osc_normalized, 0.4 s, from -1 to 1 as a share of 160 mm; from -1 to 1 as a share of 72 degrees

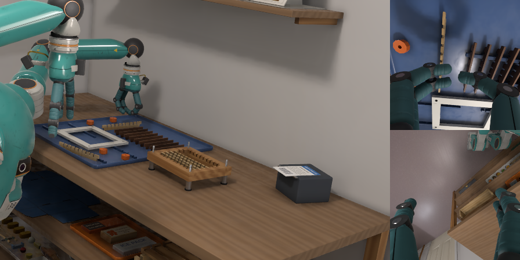R 292 -329 270, 0 0 -100, 0 100 0, 126, tips 0 -75 146, 12 74 147, -12 74 147. L 389 577 63, 0 -1 -100, 70 -71 0, 9, tips 0 13 129, 12 -13 131, -12 -13 131. Base. Camera 496 -1645 637, 6 96 -26, 99 -3 11

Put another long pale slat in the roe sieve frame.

[0.000, 0.000, 0.000, 0.000, 0.000, 0.000, -1.00, 0.000, 0.000, 0.000, 0.000, 0.000, 0.000, 0.000, 0.000, 0.000, -0.072, 0.136, -0.072, -0.001, 0.002, -0.065, 0.86, 0.000, 0.000, 0.000, 0.000, 0.000, 0.000, 0.000, 0.000, 0.000, 0.000, 0.000, 0.000]
